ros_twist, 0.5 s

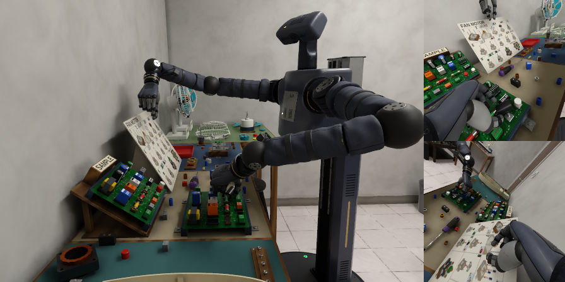R 646 -102 262, 0 0 -100, 18 98 0, 8, tips 15 31 124, 15 63 126, 7 44 74, -10 40 66, -21 39 59. L 421 239 55, -17 -42 -89, -79 60 -13, 18, tips 15 -24 125, 15 -70 126, 6 -44 74, -10 -40 66, -22 -39 60. Base. Camera 594 1065 401, -15 -97 -21, -99 16 -3

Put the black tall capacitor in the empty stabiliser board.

right_twist: {linear: {x: 0.000, y: 0.000, z: 0.000}, angular: {x: 0.00, y: 0.00, z: 0.00}}
right_gripper: {position: 0.008}
right_thumb: {thumb_x: 0.000, thumb_y: 0.000, thumb_z: 0.000}
right_index: {index_x: 0.000, index_y: 0.000, index_z: 0.000}
right_middle: {middle_x: 0.000, middle_y: 0.000, middle_z: 0.000}
right_ring: {ring_x: 0.000, ring_y: 0.000, ring_z: 0.000}
right_little: {little_x: 0.000, little_y: 0.000, little_z: 0.000}
left_twist: {linear: {x: -0.004, y: -0.010, z: -0.020}, angular: {x: 0.00, y: 0.00, z: 0.00}}
left_gripper: {position: 0.000}
left_thumb: {thumb_x: 0.000, thumb_y: -0.015, thumb_z: -0.002}
left_index: {index_x: 0.001, index_y: 0.016, index_z: -0.002}
left_middle: {middle_x: 0.000, middle_y: 0.000, middle_z: 0.000}
left_ring: {ring_x: 0.000, ring_y: 0.000, ring_z: 0.000}
left_little: {little_x: 0.000, little_y: 0.000, little_z: 0.000}
cmd_vel: {linear: {x: 0.000, y: 0.000}, angular: {z: 0.000}}
